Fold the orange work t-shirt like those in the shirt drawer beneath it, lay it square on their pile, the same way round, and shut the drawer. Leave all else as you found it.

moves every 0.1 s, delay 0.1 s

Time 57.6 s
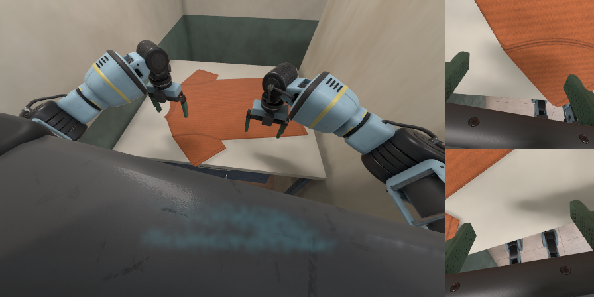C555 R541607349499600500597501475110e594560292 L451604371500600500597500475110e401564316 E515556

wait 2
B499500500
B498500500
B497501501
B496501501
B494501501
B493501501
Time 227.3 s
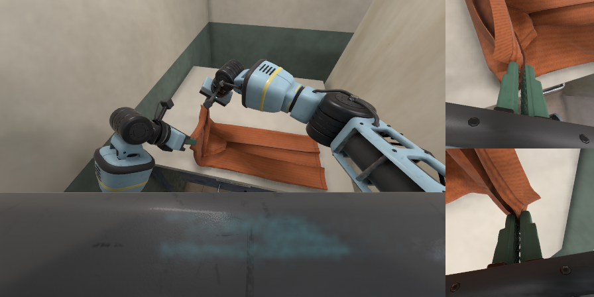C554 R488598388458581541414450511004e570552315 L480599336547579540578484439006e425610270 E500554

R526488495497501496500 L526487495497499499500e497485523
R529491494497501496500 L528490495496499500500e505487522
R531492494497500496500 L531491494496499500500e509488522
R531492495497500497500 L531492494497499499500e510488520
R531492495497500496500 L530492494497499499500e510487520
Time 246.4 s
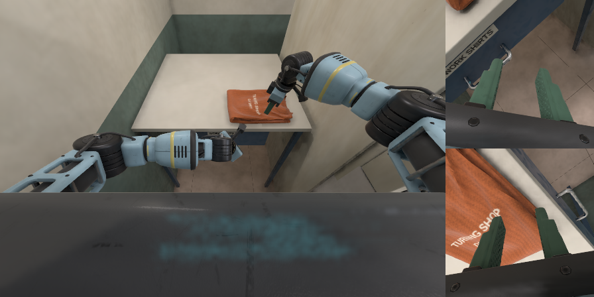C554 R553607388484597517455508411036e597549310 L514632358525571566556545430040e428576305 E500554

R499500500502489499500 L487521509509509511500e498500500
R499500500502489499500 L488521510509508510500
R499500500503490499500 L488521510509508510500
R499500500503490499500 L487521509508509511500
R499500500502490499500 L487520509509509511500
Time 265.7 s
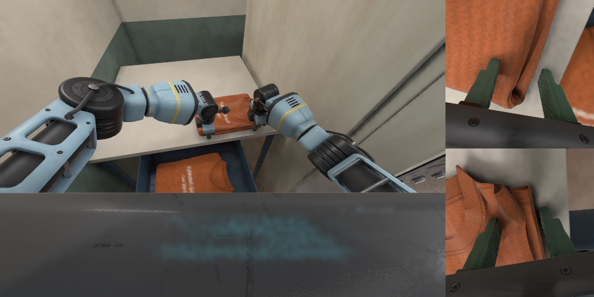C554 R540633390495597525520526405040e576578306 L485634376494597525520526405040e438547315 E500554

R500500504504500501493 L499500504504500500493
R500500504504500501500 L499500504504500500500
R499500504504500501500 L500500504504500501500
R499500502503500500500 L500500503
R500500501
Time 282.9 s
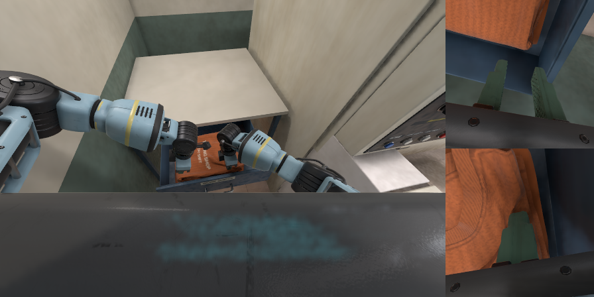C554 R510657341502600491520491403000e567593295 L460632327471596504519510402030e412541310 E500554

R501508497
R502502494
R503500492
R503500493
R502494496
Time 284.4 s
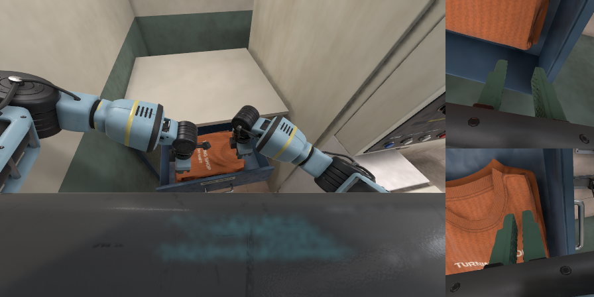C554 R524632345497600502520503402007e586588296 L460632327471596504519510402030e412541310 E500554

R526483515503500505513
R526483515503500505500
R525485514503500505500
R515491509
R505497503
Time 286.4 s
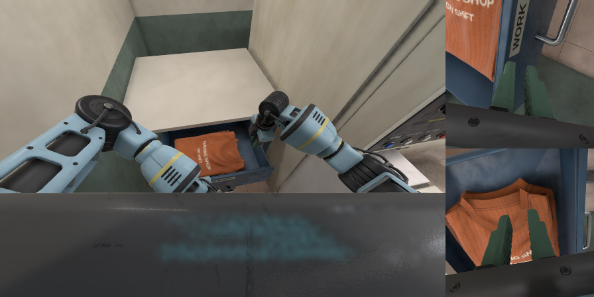C554 R536624352488599508520510403020e597585295 L485641310479581555514558420006e440558313 E500554

L521515507511502498500
L521515507511502498500
L520516506511502498495
L520515506511502498500
L519514506511501499500
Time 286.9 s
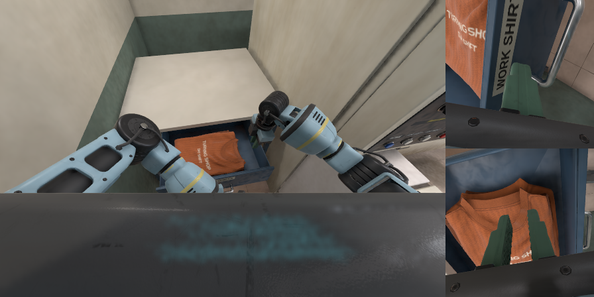C554 R536624352488599508520510403020e597585295 L496650313483568571513573433000e453568309 E500554

L512508503507501499500e510515492
L504502501
L500500500
hold
L500500500
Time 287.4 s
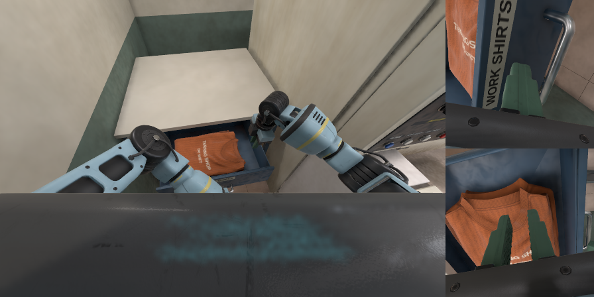C554 R536624352488599508520510403020e597585295 L499652314484564576513577438000e456572307 E500554

L499500504
L498500509
L498500511
L498500512e490501501
L497500515e486504500
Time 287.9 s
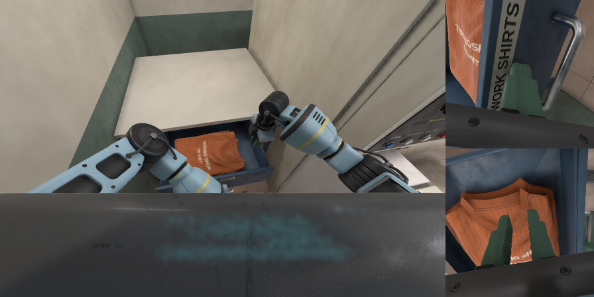C554 R536624352488599508520510403020e597585295 L498652319484564575513577438000e453571308 E500554

L496500519e486502501
L494500528501500500500e483503501
R500500501 L493500533502500500500e481503500
L493500535e481504499
L493500534e484502499
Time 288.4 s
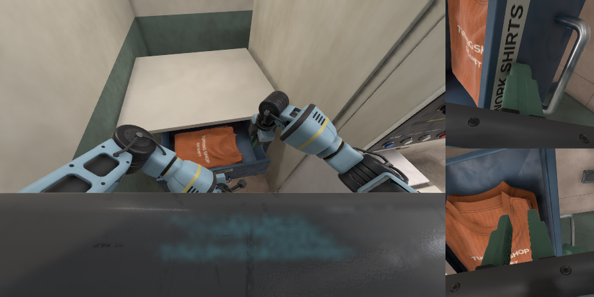C554 R536623352488599508520510403020e597585295 L495652332484563576513578438000e444573308 E500554

L493500534501500501500e490498501
L493500534502500501500e495495503
L493500534e496494503
L494500533e497495503
L493500534501500500500e498495502
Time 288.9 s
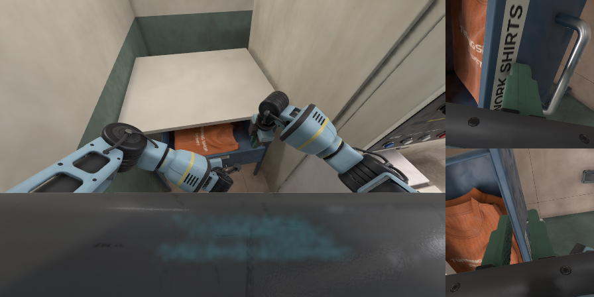C554 R536623352488599508520510403020e597585295 L492652350484562577512579440000e440571309 E500554

L494500534502500500500e500496502
L494500533e501497501
L494500532e501498501
L494500532501500500500e502498500
L494500532e504500500
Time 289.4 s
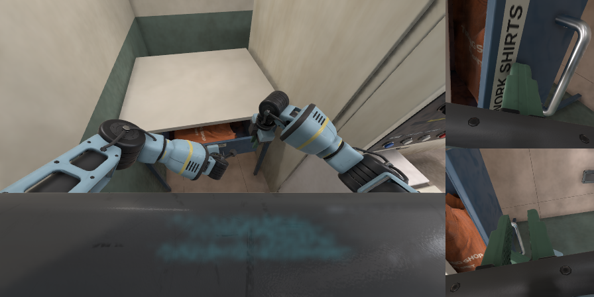C554 R536624352488599508520510403020e597585295 L488652367484560578513580441000e441569310 E500554

L494500532502500500500e505501500
L494500532
L495500532e504508497
L495500531501500501500e505510495
L495500526
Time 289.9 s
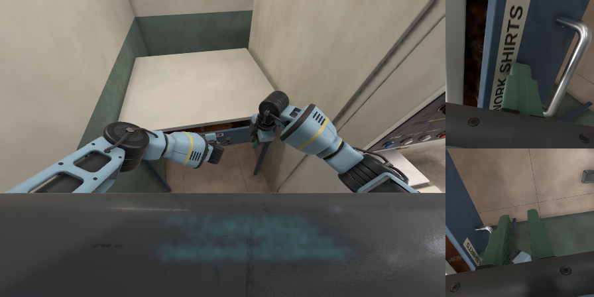C554 R536623352488599508520510403020e598585295 L484652384483559579512581443000e444572308 E500554

L497500520
L497500517501500500500
L498500516
L498500513
L499500509
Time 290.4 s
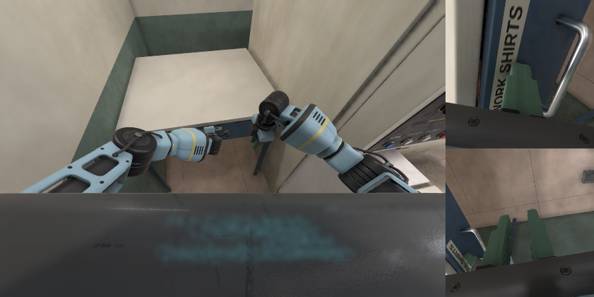C554 R536623352488599508520510403020e597585295 L482652393483558580512582443000e448574307 E500554

L499500506
L500500506
L499500506
L500500506
L500500504
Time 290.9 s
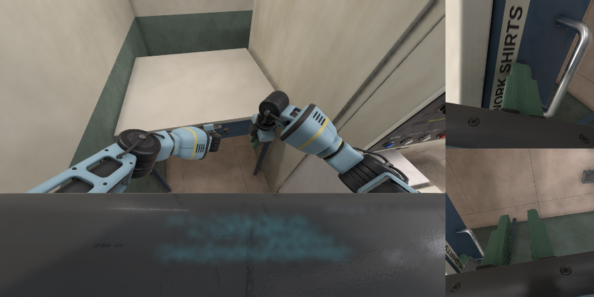C554 R536623352488599508520510403020e597585295 L482652396483558580512582443000e450575306 E500554

hold
hold
L500500502
L500500503
L500500504
hold
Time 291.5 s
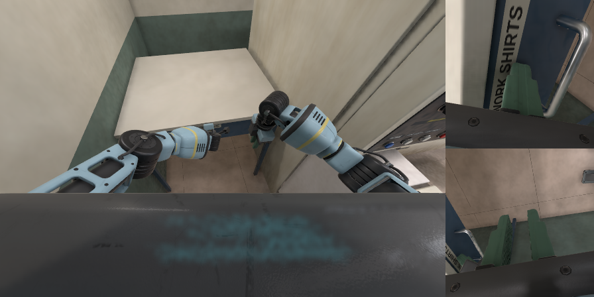C554 R536623352488599508520510403020e597585295 L481652397483558580512582443000e451575306 E500554

L500500502
hold
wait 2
R500500501500500500503 L502498494501501500510
R500500501500500500505 L503495486500501500507
R500500500 L502494480
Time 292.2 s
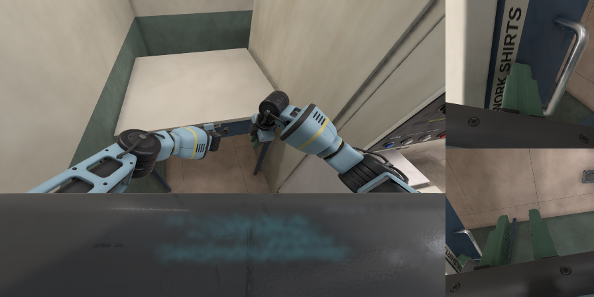C554 R536623352488599508520510403025e597585295 L482651394483558580511582444000e448573307 E500554

R500500499500500500509 L502493478499500500518e484488506
L503491474498500499500e483485506
R500500500500500500509 L503489470497500499526e480485506
L501489467496499500500e480487505
R500500500500500500509 L501489466495499500513e482488504
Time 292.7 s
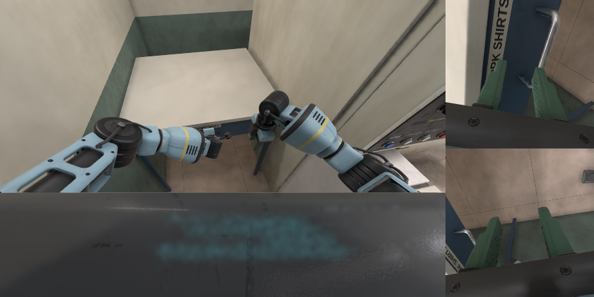C554 R536624352488599507520510402043e597585295 L484646380484561578512579440031e437566310 E500554

L502487467496500499500e484488503
R500500500500500500509 L502487467496500499513e487489502
L502489466496500499500e489491502
R500500500500500500509 L502488467496500500513
L502488467496499500500
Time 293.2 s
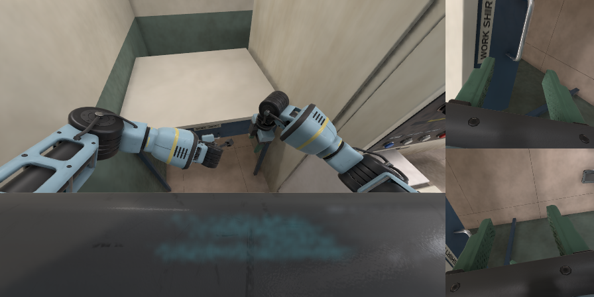C554 R536624352488599507520510403070e597585295 L485639361485567573513574435070e430561311 E500554

L502488469496499499500
L502493480
hold
hold
hold
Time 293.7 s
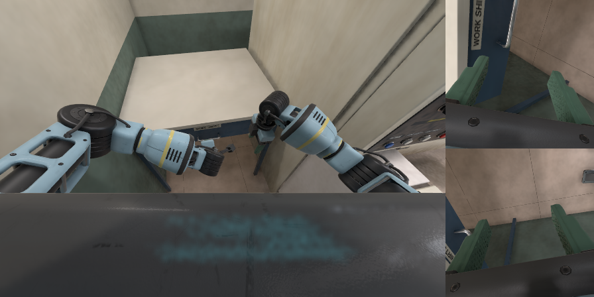C554 R536623352488599508520510403070e597585295 L486635353485569571515572432070e428559311 E500554

hold
hold
hold
hold
hold
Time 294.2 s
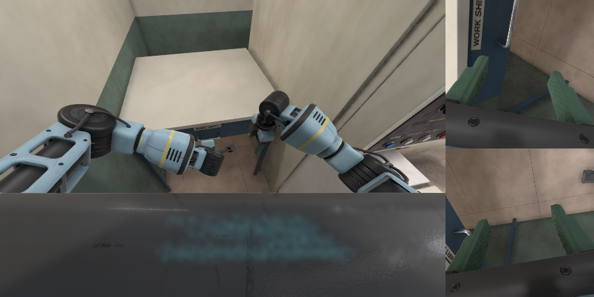C554 R536623352488599508520510403070e597585295 L486636353485569570515572432070e428559311 E500554

hold
hold
hold
hold
hold
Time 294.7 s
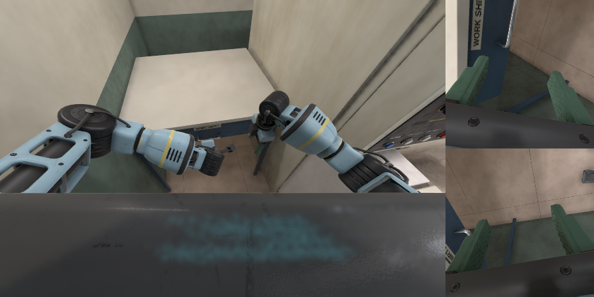C554 R536623352488599508520510403070e597585295 L486636353485569570515572432070e428559311 E500554

done
